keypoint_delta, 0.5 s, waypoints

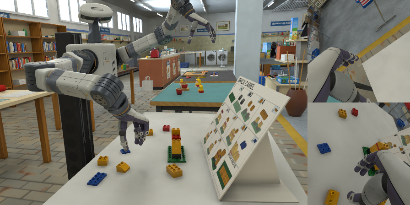R -80 302 758, 0 100 0, 59 -1 81, 44, tips 15 17 124, 23 76 125, 6 76 125, -10 40 66, -22 39 60. L 235 -25 1257, 0 100 0, -97 0 25, 96, tips 15 12 123, 21 -106 124, 4 -106 125, -13 -107 122, -28 -104 102. Base. Camera 383, -1 22 98, 100 4 0

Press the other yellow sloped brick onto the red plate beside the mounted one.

R469513478508500489490500510t500500500m500501500r500500500l500500500 L500500501500500499500500499 B500500500
